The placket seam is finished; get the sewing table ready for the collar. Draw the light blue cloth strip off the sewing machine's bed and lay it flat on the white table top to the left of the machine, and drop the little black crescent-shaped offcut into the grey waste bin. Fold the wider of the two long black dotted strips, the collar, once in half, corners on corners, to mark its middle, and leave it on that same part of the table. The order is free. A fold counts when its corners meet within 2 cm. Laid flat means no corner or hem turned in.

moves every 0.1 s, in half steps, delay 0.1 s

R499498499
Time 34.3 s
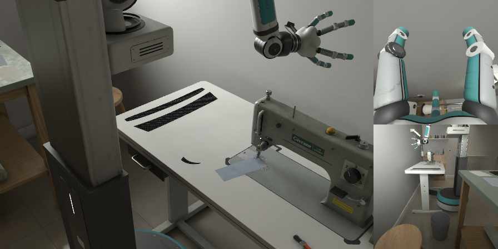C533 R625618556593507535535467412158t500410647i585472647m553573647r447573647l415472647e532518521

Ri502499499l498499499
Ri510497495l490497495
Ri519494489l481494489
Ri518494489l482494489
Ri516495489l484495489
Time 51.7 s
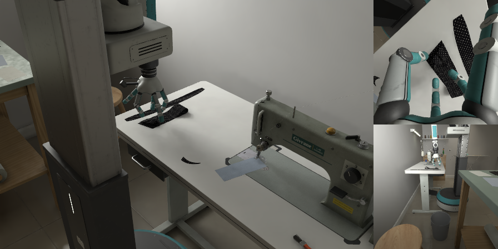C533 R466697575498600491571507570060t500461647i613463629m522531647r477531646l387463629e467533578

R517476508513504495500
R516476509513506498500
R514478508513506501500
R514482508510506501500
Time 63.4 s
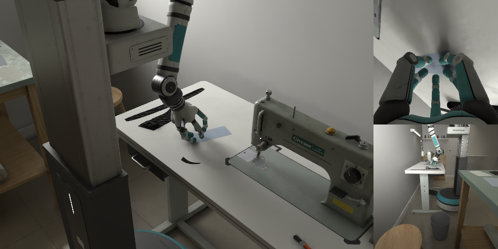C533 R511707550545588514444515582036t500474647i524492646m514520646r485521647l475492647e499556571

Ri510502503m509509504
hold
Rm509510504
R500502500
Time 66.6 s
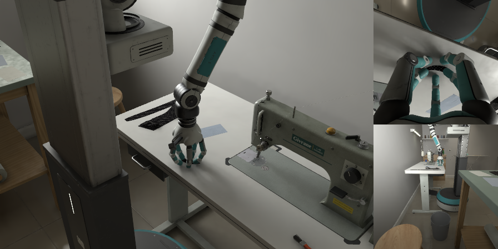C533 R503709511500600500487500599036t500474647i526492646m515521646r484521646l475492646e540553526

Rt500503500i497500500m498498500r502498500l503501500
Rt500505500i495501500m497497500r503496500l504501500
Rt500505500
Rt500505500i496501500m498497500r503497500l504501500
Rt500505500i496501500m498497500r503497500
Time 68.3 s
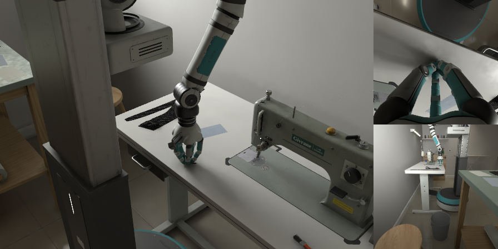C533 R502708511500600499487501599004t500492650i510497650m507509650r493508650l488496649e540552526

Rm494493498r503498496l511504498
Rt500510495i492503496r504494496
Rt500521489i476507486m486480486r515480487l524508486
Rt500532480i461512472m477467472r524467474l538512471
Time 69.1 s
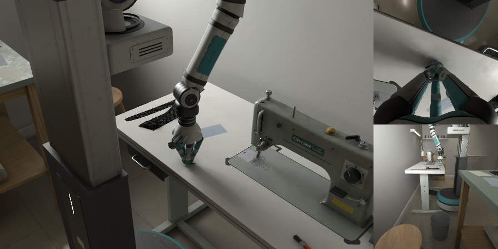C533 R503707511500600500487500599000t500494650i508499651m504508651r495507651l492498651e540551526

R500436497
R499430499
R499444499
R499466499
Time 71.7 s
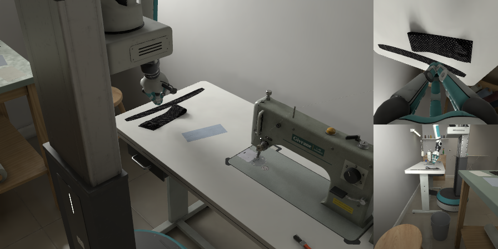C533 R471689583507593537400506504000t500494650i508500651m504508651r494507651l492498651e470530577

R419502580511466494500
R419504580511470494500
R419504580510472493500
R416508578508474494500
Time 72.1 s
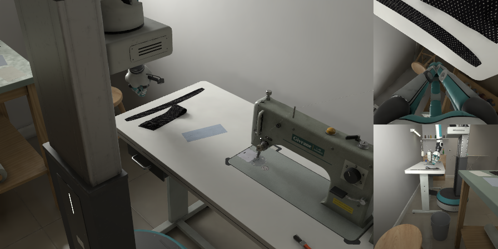C533 R453689602501589545403513478000t500494650i508500651m504508651r494507651l492498651e452532578

R412512573506476497500
R409518568506478497500
R406524562504478496500
R404530558503478497500
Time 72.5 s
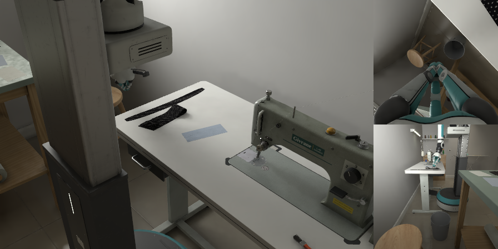C533 R433693620496587549410518461000t500494650i508500651m504508651r494507651l492498651e439537577

R404534552504480498500
R404540547504480498500i454513460
R402544543504480498500
R402544540504482501500
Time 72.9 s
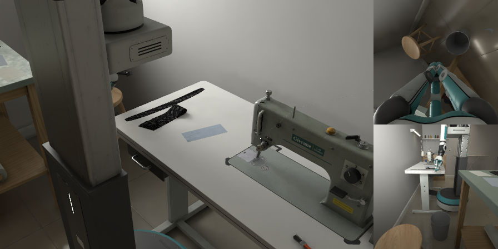C533 R412701633490586550418521447000t500494650i508500651m504508651r494507651l492498651e427548576

R402542540506482503500
R409540538506484503500
R422536534506486503500
R443526526506490503500
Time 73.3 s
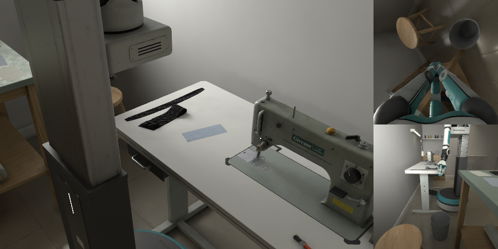C533 R390711642483584551425523438000t500494650i508500651m504508651r494507651l492498651e419565572

R464516515506494503500
R485506505
hold
hold
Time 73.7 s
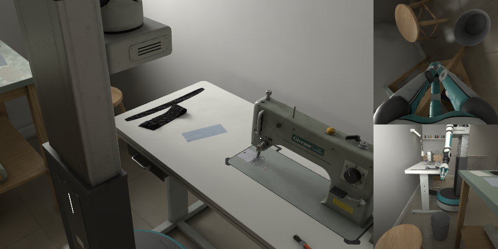C533 R380716646479582553428524434000t500494650i508500651m504508651r494507651l492498651e416574570

hold
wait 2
R504496498
hold
hold
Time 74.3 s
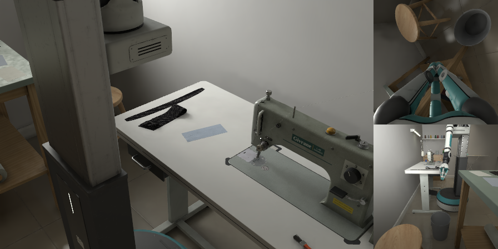C533 R381715646479582553428524435000t500494650i508500651m504508651r494507651l492498651e417574570

hold
R501500499
R501508499e501514499
R503516497e500524500
R503524497e500530500
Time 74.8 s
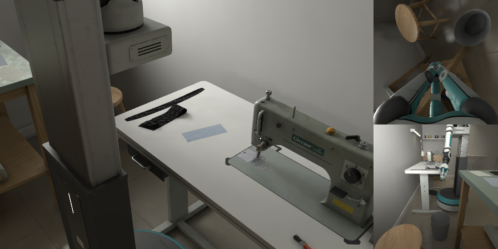C533 R381716646479582553428524435000t500494650i508500651m504508651r494507651l492498651e417575570

R503532500e500540500
R501542499e501550499
R501546499e501554496
R501538499e501546499
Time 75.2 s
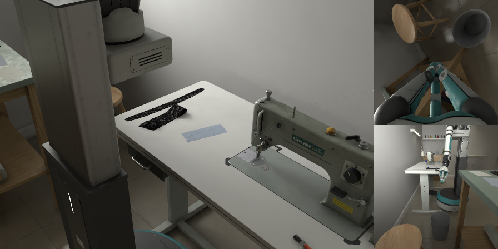C533 R381724646479582553428524435000t500494650i508500651m504508651r494507651l492498651e417583570

R501536499e500544500
R501538499e500544500
R501542499e501548499
R501538499e500544500
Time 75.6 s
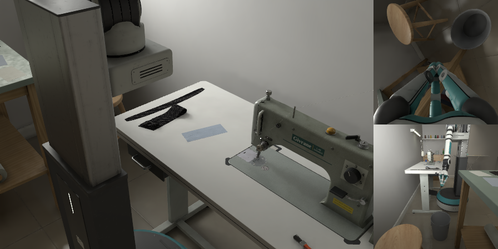C533 R381734646479582553428524435000t500494650i508500651m504508651r494507651l492498651e417592570

R501540499e500546500
R501542499e501548499
R501538499e500544500
R501538499e500544500
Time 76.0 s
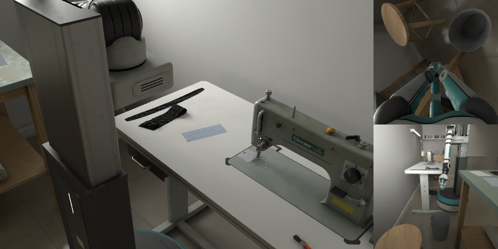C533 R381744646479582553428524435000t500494650i508500651m504508651r494507651l492498651e417602570

R500544497e501550499
R501544496e501550499
R501536499e500542500
R501538499e500544500
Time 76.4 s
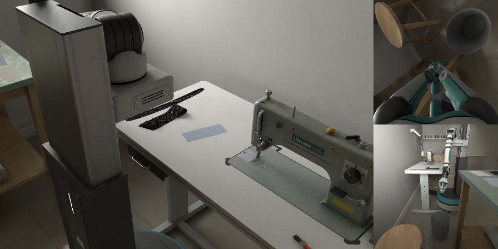C533 R381753646479582553428524435000t500494650i508500651m504508651r494507651l492498651e417612570

R501538499e500546500
R501536499e500542500
R501538499e500544500
R501544499e501550499
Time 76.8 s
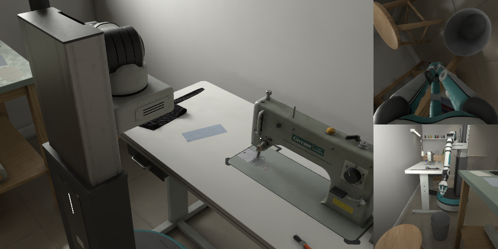C533 R381762646479582553428524435000t500494650i508500651m504508651r494507651l492498651e417621570

R501542499e501548499
R501536499e500542500
R501530499e499536501
R501522499e499528501
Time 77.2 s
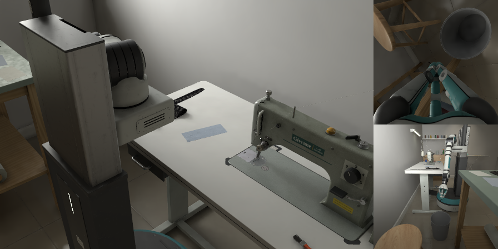C533 R381772646479582553428524435000t500494650i508500651m504508651r494507651l492498651e417630570

R501512499e500516500
hold
hold
Rm473460461r528462462
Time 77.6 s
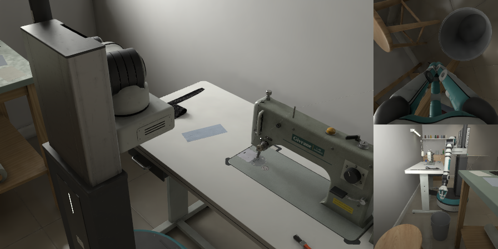C533 R381775646479582553428524435000t500494650i508500651m504508651r494507651l492498651e417633570

Rt500531478i460511468m476464467r526465466l539512468
Rt500513489i480504484m489482484r513483484l520505483
Rt500490496i506496495m506505496r497505494l494497494
Rt500482497i514494497m511513497r493510495l485494497
Rt500481498i521492498m514518498r489516496l481494498
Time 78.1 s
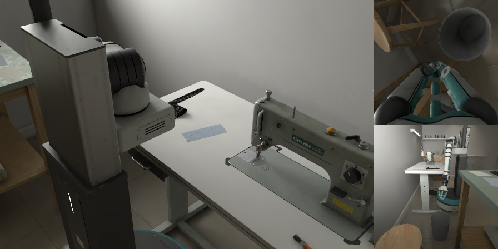C533 R381775646479582553428524435002t500492648i509498650m505508650r494507649l490497649e417633570

Rt500488500i512496499m508510499r493511500l489497500
Rt500496500i505498499m503503499r496505501
Rm499499499
Rt500501500l501500500
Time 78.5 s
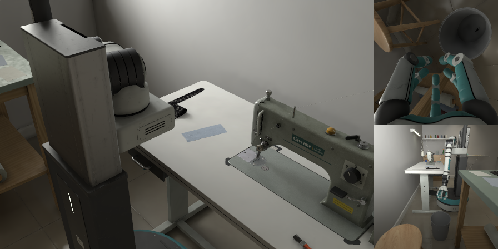C533 R381775646479582553428524435035t500475646i524492647m516521647r485520646l476492647e417633570

Rm499499500
hold
hold
R504488493499500499500t500498500i502500500m501502500r499502500l498499500
R505476486496500499500t500494500i505498500m504505500r497505500l495498500
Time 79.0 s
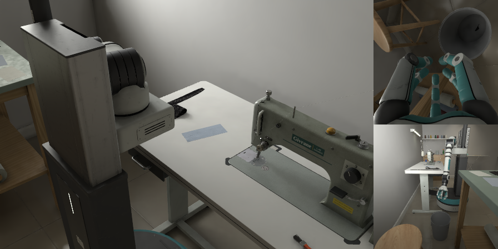C533 R381775646479582553428524435033t500476647i524492646m514520647r485520647l477492647e417633570

R509462476494500497500t500491500i508497500m506507500r495508500l491497500
R513452468493500496500t500489500i510497500m507509500r494509500l489497500
R515446467493498496500t500491500i509497500m506508500r494508500l491497500
R513450468494498497500r496505500
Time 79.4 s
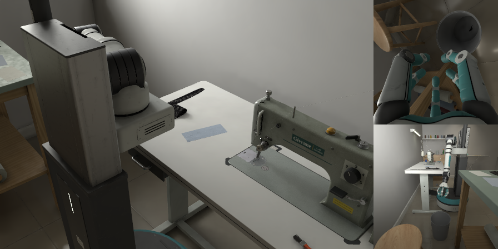C533 R383766641481585549429523433053t500465647i532489646m520527647r480528646l467489647e416622571

R511460474496500499500
R508472483497500497500
R505486491
hold
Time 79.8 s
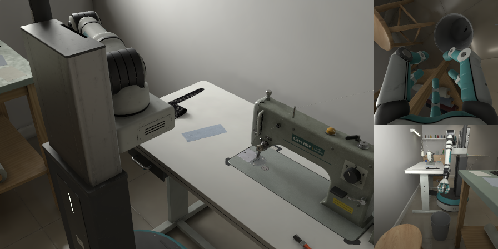C533 R385759636482587547430522432061t500461647i537488646m523531647r477531647l464488647e415611571

hold
hold
hold
hold
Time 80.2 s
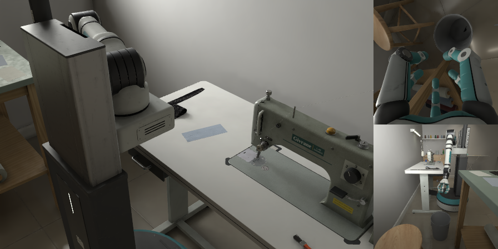C533 R385759636482587547430522432061t500461647i537488646m523532647r477531647l464488647e415610571

hold
hold
hold
hold
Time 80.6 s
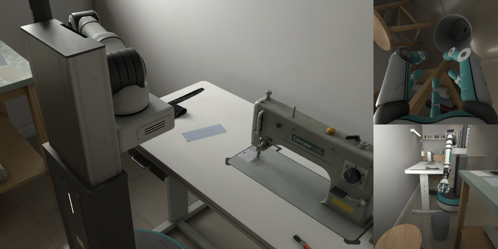C533 R385759636482587547430522432061t500461647i537488646m523532647r477531647l464488647e415610571

done
